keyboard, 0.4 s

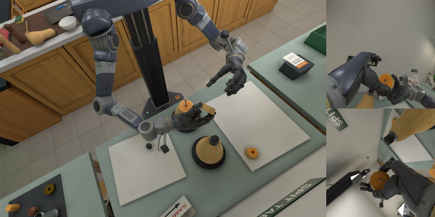R 86 515 270, 71 -61 35, 66 75 -3, 61, tips 15 9 124, 23 84 125, 6 85 125, -10 42 56, -22 41 51. L 133 462 327, -74 25 -63, -43 55 72, 88, tips 15 5 125, 24 -99 125, 6 -99 125, -10 -40 66, -22 -39 59. Base. Camera 866, -12 87 48, 99 14 0

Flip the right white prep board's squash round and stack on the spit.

R> d19 r15 w12 i4 q1 l5 x15 L> x1
